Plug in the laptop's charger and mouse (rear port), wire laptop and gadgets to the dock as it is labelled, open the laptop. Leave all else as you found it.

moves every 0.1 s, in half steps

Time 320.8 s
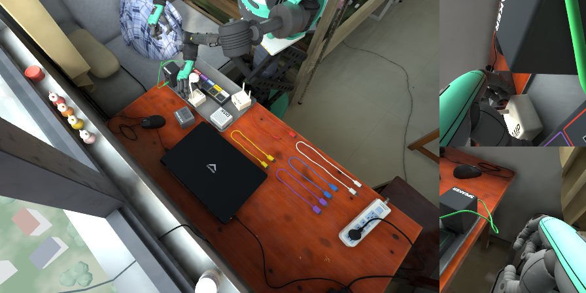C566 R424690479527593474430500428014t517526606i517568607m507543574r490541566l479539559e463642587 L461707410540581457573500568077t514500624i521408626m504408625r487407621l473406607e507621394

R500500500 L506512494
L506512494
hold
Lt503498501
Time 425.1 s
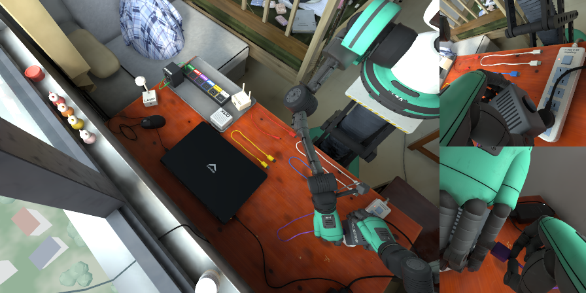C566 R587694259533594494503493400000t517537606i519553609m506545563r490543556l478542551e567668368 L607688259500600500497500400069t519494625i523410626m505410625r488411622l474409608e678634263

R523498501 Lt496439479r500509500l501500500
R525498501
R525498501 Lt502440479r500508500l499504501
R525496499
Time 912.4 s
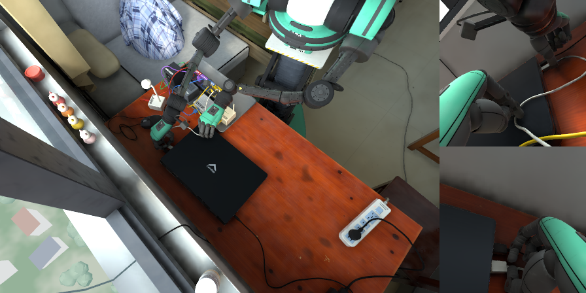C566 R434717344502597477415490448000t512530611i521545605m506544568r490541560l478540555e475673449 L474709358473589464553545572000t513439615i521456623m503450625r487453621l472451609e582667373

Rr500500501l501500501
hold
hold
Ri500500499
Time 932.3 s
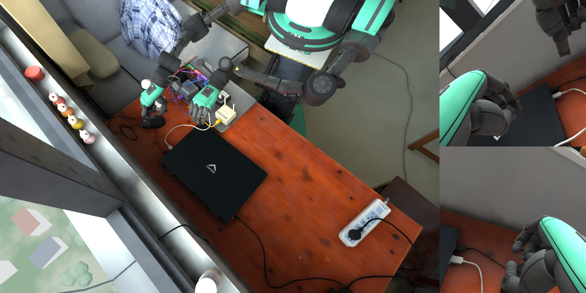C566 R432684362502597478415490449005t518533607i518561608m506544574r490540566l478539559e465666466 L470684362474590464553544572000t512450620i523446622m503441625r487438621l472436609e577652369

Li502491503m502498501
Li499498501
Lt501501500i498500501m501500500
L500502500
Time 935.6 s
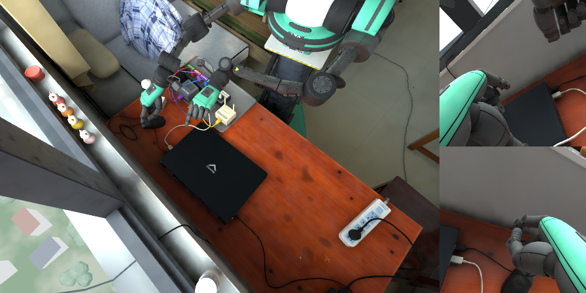C566 R432684362502597478415490449000t532578595i529610622m505540564r490538559l478537555e465666466 L470685362474590464553544572071t515512623i515395624m506457575r490461568l479461562e577652369

L514502496t500489501i499505501
L535506488500498500500t500484501i499510501
L562512475499496502500t500485498i500512501
L582516467499494502500t500488491i500513494e568512456
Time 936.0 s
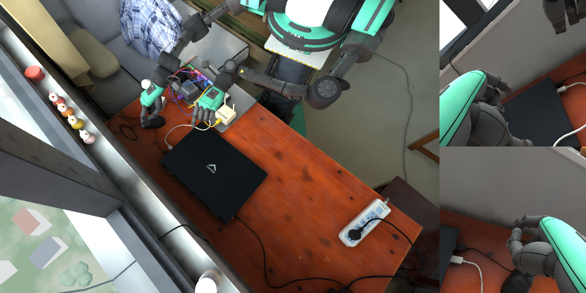C566 R432684362502597477415490449000t532578595i529610622m505540564r490538559l478537555e465666466 L477686359474589464552545573052t515497624i515405625m506457574r490460566l479461560e583654365

L593520462498494499500t501487483i500513488e579510455
L595520463498494499500i501513483e584508459
R515502500499498502500 L597520463500494500500t501490491i502510488e586508466
R540510498498496506500 L597520463500494500500t500496497i501503494e589508471
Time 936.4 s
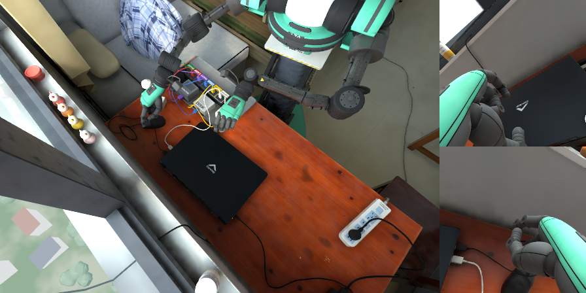C566 R433684362502597477415490449000t532578595i529610622m505540564r490538559l478537555e465667466 L497690352475589462549546574029t516484607i516423609m506457574r490460566l479461560e601656356

R568518496498492508500 L598522461498494499500t500496499i500503499e591506476
R592524493497488510500e508520521 L598522461497492501500t500499499i500503499e591502482
R605526493494486513500 L596520461t500492498i501509497m500500498r500500498l500500498e593498489
R609528492494484513500 L595520463500494500500t500499500i500502500m500499500r500500499l500500499e594496496
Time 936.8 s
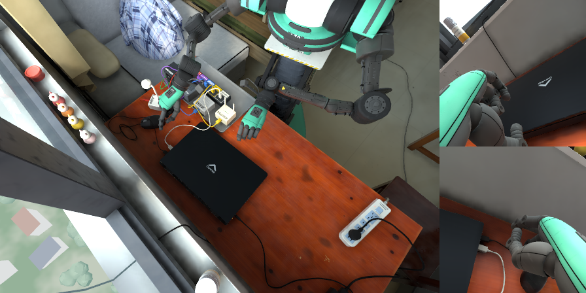C566 R447688361497597475419483444000t532578595i529610622m505540564r490538559l478537555e467671470 L515694345476588460545547576024t516480606i516426607m506457574r490460566l479461560e621657353

R611530493495484511500 L595522463500494500500t500493499i501507499m500500498r500500498l500500498e594492500
R609530492496484511500 L595520463498492499500t500503501i499497502m500500501r500500501l500500501e595488504
R609530494496486511500 L596522461498494499500e595486513
R609528494494486513500 L595520463498494499500e595484519
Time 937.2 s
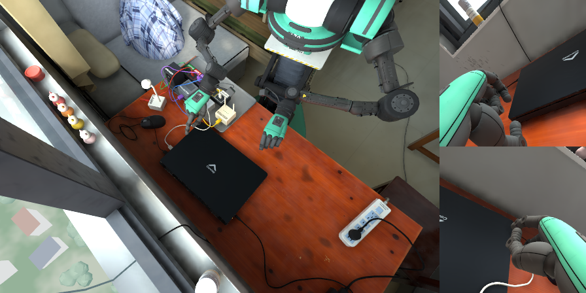C566 R473695360491595470429473435000t532578595i529610622m505540564r490538559l478537555e471677471 L538699336478588458541548578020t516478606i517429607m506456574r490460566l478461559e641654354

R609528492494484513500 L597520463497494501500e593480525
R609530492496484511500 L597520463499494502500
R607530493495486511500 L598522461500494500500
R607530493494486513500 L596520461498494499500
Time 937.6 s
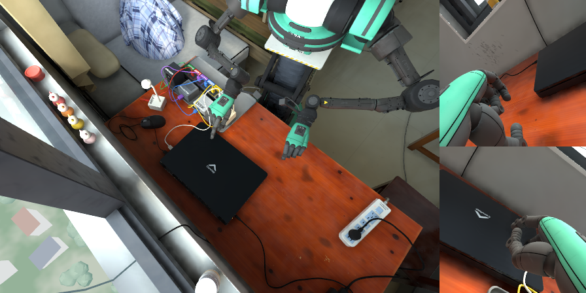C566 R496701358486592465439464430000t532578595i529610622m505540564r490538559l478537555e478684467 L559703329479587456538548579022t516479606i516427608m506456574r490460566l478461560e660650361

R609530494494484513500e537528476 L586518466498494499500
R609530494496484511500e538526472 L567514475
R607530493496486511500e544526472 L542508486500496500500
R607530493494486513500e548526473 L519504493
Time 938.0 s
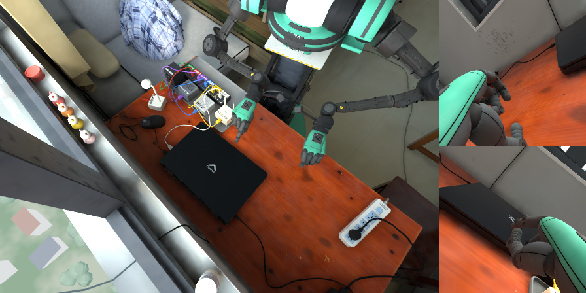C566 R519707357482590459450456425000t532578595i529610622m505540564r490538559l478537555e487690462 L573706324480587455535549580023t516479606i516427608m506456574r490460566l478461560e671646367

R607530493494486513500e549524471
R609530494495484511500e551522470
R596526494495486509500e548518475 L498498499
R575520496496488507500e538512480
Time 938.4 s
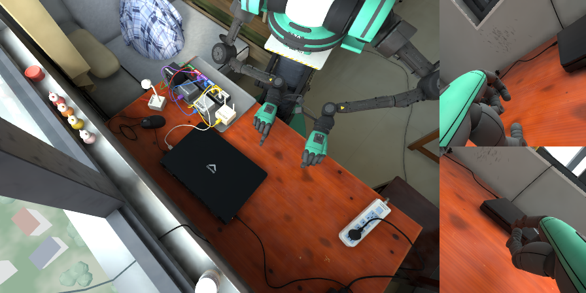C566 R541713356479586453462449423000t532578595i529610622m505540564r490538559l478537555e497695456 L574707323480587455534549580023t516479606i516427608m506456574r490460566l478461560e671645368

R547512498498492506500
R519504500
R504500499500500500500
hold
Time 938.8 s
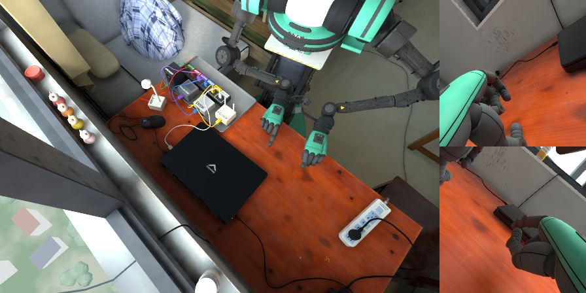C566 R547714356478585452466447422000t532578595i529610622m505540564r490538559l478537555e501696455 L574707323480587455534549580023t516479606i516427608m506456574r490460566l478461560e671646368

hold
R497500501
hold
hold
L500498500
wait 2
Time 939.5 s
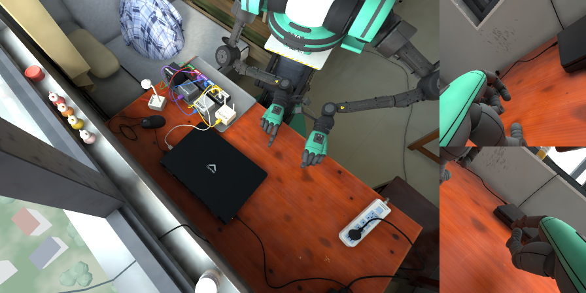C566 R547714356478585452466447422000t532578595i529610622m505540564r490538559l478537555e501696455 L574706323480587455534549580023t516479606i516427608m506456574r490460566l478461560e671645368

hold
B500501495
B501505483
B503510465
B505514450
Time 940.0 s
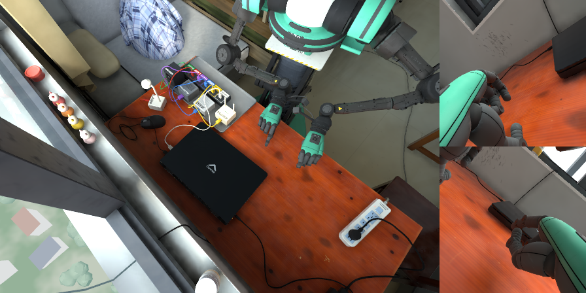C566 R543714357476585453462447424000t532578595i529610622m505540564r490538559l478537555e502696457 L568706323478587456538549578023t516479606i516427608m506456574r490460566l478461560e668645362

B506517439
B507518434
B507518434
B506516441
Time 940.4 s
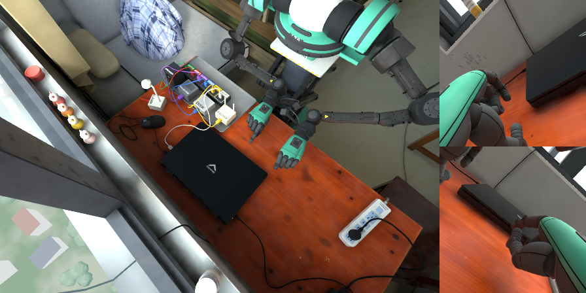C566 R529714359468585458449447432000t532578595i529610622m505540564r490538559l478537555e507696466 L547706321470587461552549570023t516479606i516427608m506456574r490460566l478461560e653645342

B504513453
B502508470
L499498502 B501503487
hold
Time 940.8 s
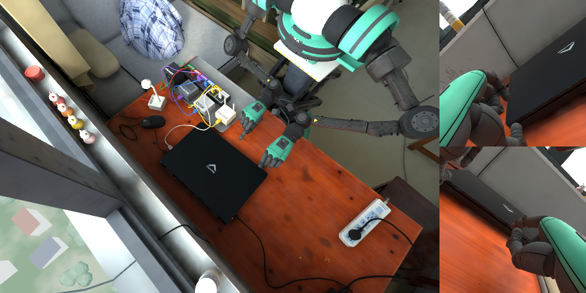C566 R522714362464585462442447437000t532578595i529610622m505540564r490538559l478537555e510696471 L537707322467587464559549565023t516479606i516427608m506456574r490460566l478461560e643646332

hold
hold
hold
R497506495503500497500 L496510499
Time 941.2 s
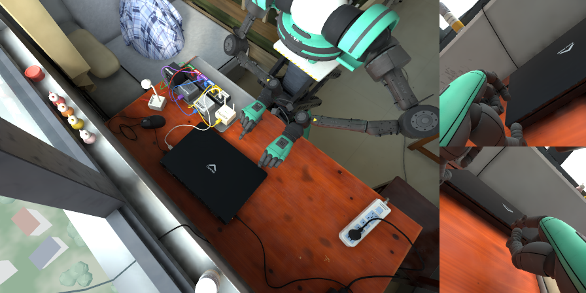C566 R522714362464585462442447438000t532578595i529610622m505540564r490538559l478537555e510696471 L536706322467587464559549565023t516479606i516427608m506456574r490460566l478461560e643646333

R492514491506498495500 L488520498499498502500
R484520485506498494500 L479528493
R481520480507498492500 L477530487500498500500
R483514480 L478522483498498499500
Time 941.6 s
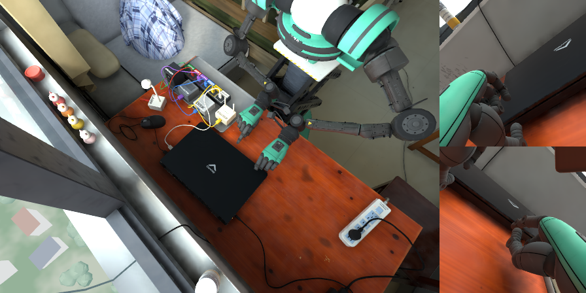C566 R519718359468588465441453435000t532578595i529610622m505540564r490538559l478537555e510695469 L533712321467587463558549565023t516479606i516427608m506456574r490460566l478461560e638649332

R488506486503500497500 L484512485
R494502494 L492504491
hold
L500498500
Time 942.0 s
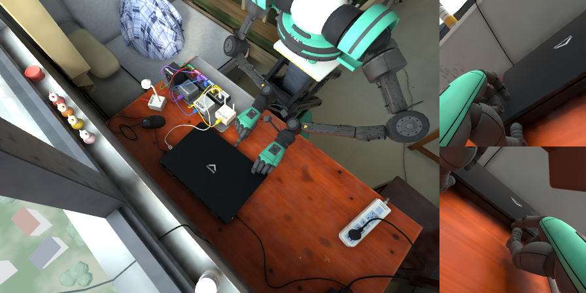C566 R517719357469589467440455434000t532578595i529610622m505540564r490538559l478537555e510695468 L531713319467587462557550565023t516479606i516427608m506456574r490460566l478461560e636650331

hold
R500500500
hold
R502498501
R504494501
R504494501
hold
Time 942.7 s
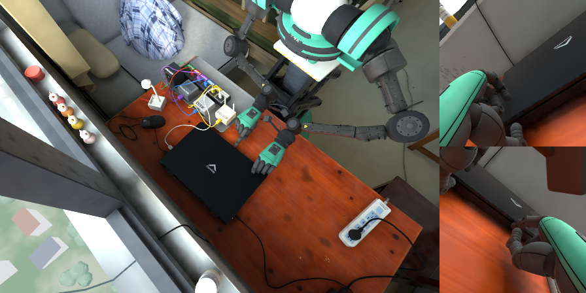C566 R518719357469589466440455434000t532578595i529610622m505540564r490538559l478537555e510695468 L531713319467587462557550565023t516479606i516427608m506456574r490460566l478461560e636650331

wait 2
L499500497
L497500497
L497498497
L497498497
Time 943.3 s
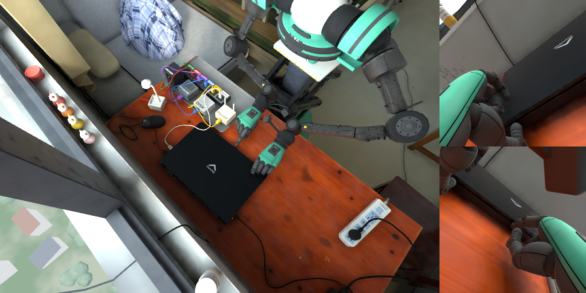C566 R518719357469589467440455434000t532578595i529610622m505540564r490538559l478537555e510695468 L530713318467587462557550565023t516479606i516427608m506456574r490460566l478461560e636650331

L495498496
L495500496
L500500500
hold
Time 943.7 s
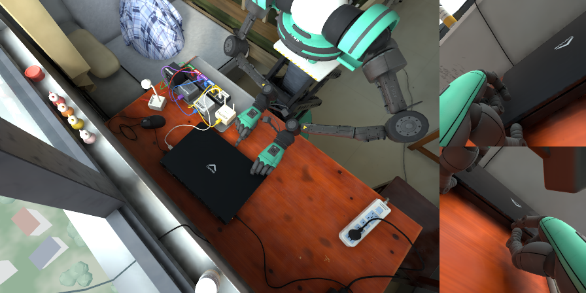C566 R518718358469589466440455434000t532578595i529610622m505540564r490538559l478537555e510695468 L530713318467587462557550565023t516480606i516427608m506456574r490460566l478461560e635651331

hold
hold
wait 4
R497500497
hold
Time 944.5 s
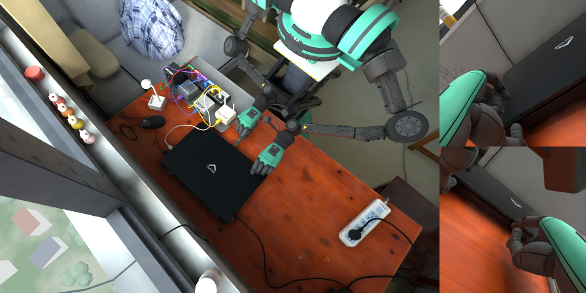C566 R518719357469589467440455434000t532578595i529610622m505540564r490538559l478537555e510695468 L530713318467587462557550565023t516480606i516427608m506456574r490460566l478461560e636651331

R495498494
Lt501499500
R495498496
R495500496
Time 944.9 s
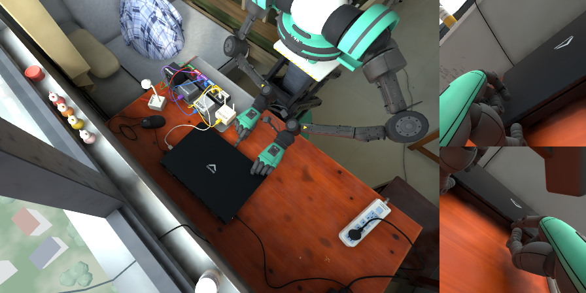C566 R517718357469589467440455434000t532578595i529610622m505540564r490538559l478537555e510695467 L530714318467587462557550565023t516480606i516427608m506456574r490460566l478461560e636651331

R495500494i500501499
R500500500
Ri500503499
Ri500503499
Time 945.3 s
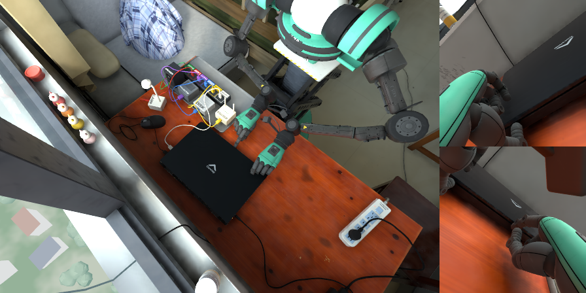C566 R517719356469589466440455434000t532578595i529609622m505540564r490538559l478537555e510695467 L530713318467587462557550565023t517479606i516427608m506456574r490460566l478461560e636651331

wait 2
Lt499500500
Ri500503499
hold
R499498497 L499500497
hold
R497496497
Ri500504498
Ri500505498 L499502497
R498500499
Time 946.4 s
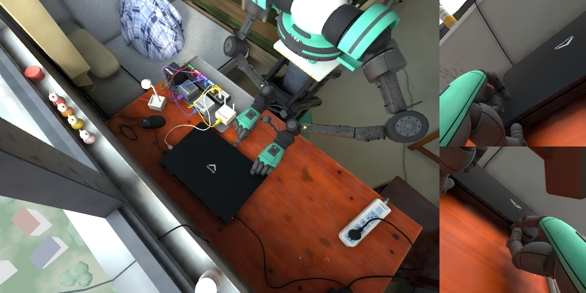C566 R516718356469589467440455434000t532578595i529607622m505540564r490538559l478537555e510694467 L530713318467587462557550565023t517480606i516427608m506456574r490460566l478461560e635651331

R498502499i500506498
R499504497i500507497 Lt500499500
R499506497
Ri501507497 L499500497
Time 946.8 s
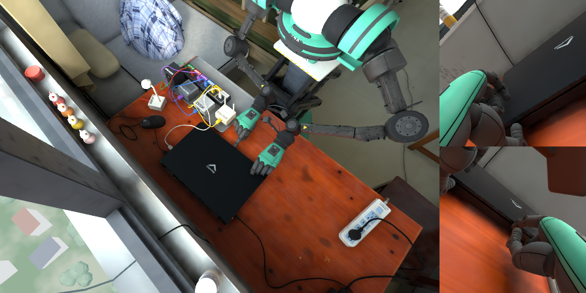C566 R517719356469589466440454434000t532578595i528609621m505540564r490538559l478537555e510695467 L530714318467587462557550565023t517480606i516427608m506456574r490460566l478461560e635651331

R496506499 L499498497
R496508499 L499496497
R496508499 L499494497
R496510499
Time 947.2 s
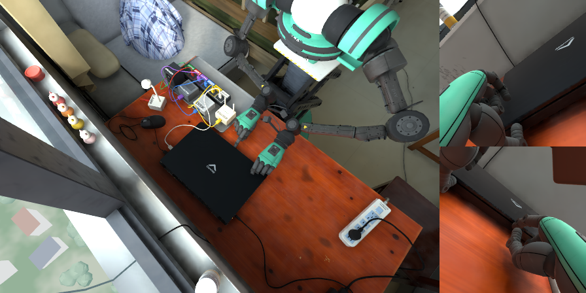C566 R517719356469589465441454434000t532578595i528611621m505540564r490538559l478537555e510695467 L530713318467587462557550565023t517480607i516427608m506456574r490460566l478461560e636650331

R496512499 L497496497
R496514499i502504499 L496496499
R496516499 L498494499
Ri502502500 L497496497
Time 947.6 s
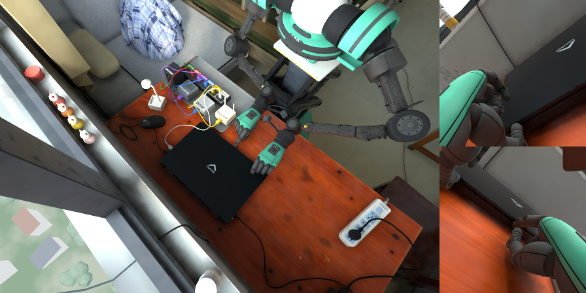C566 R517720357469588464441453435000t532578595i528614620m505540564r490538559l478537555e511695468 L530712318467586462557550565023t517480607i516427608m506456574r490460566l478461560e636650331

R495512496i503501500 L497496497
R495510496 L497494495
R497510497 L495492494t500498499
L495492494
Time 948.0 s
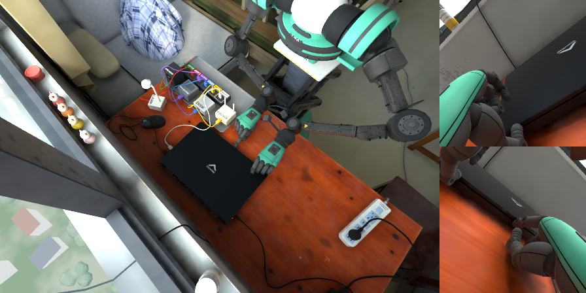C566 R517721357469588464441452435000t532578595i529615620m505540564r490538559l478537555e511695468 L529711318467587462557550565024t517480607i516427608m506456574r490460566l478461560e636650331

R497508497i502499500 L495490494
R496508499 L496490492
Ri502498500 L497494497t499500500
Ri502497500 L499492497
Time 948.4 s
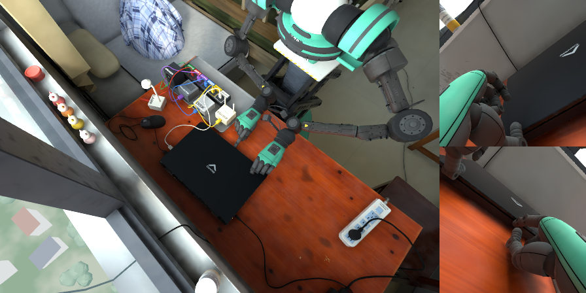C566 R517721357469588464441453435000t532578595i529616619m505540564r490538559l478537555e511695468 L529708317467587462557550565022t516478606i516427608m506456574r490460566l478461560e636649331

Ri502496501 L499490497t500501501
R498508499i502494501 L497490497
Ri501492503 L497492497
R499508497i501491503 L497490497
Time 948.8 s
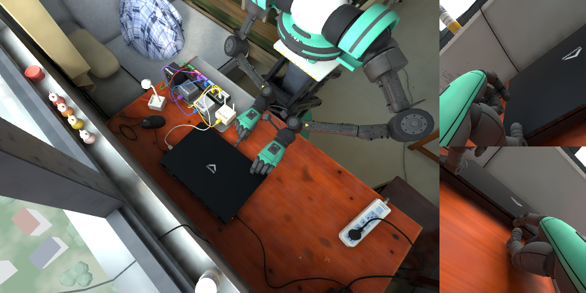C566 R517721357469588465440453435000t532578595i530616618m505540564r490538559l478537555e511695468 L528707316467587462557550565022t516479607i516427608m506456574r490460566l478461560e637648331

Ri501489504 L499486497
Ri501489504 L499484497
Ri500489504 L499484497
Ri500488505 L499484497
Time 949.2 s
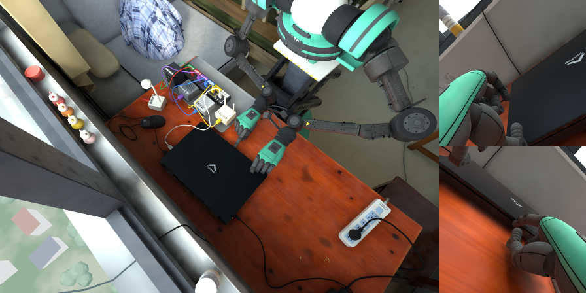C566 R517720357469588464440453435000t532578595i529614619m505540564r490538559l478537555e511695468 L528703316467587462557550565022t516479607i516427608m506456574r490460566l478461560e637647331

Ri500488505 L497484497
Ri500488505 L497484497
R498512499i501489504 L497484497
Ri500488504 L499482497
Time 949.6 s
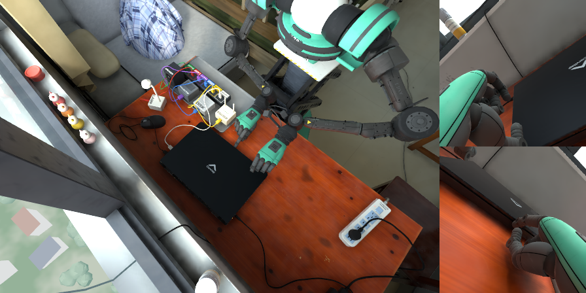C566 R517720357469588464440452435000t532578595i529613620m505540564r490538559l478537555e511695468 L528700316467586462557550565022t516479607i516427608m506456574r490460566l478461560e638646331

R498512499i500487504 L499482497
Ri500486505 L497484495
R498512499i500486505 L497486495
Ri500485505 L499490497
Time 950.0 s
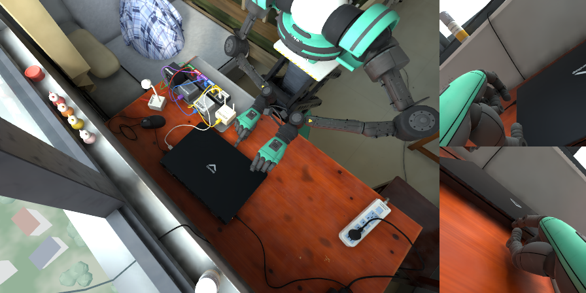C566 R517720356468588464441452435000t532578595i529612621m505540564r490538559l478537555e511695468 L528696315467586462557550565022t516479607i516427608m506456574r490460566l478461560e638645331

hold
hold
hold
L506512506
Ri500485504 L512524514497500501500
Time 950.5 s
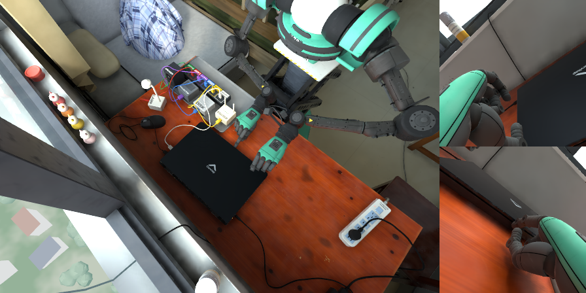C566 R517720356468588464441452435000t532578595i529612621m505540564r490538559l478537555e511695468 L528696316467586462557550565022t516479607i516427608m506456574r490460566l478461560e639645331

L518536522497500503500
L520544523496500505500
Ri499484504 L512554514496500505500
L503558505494500505500
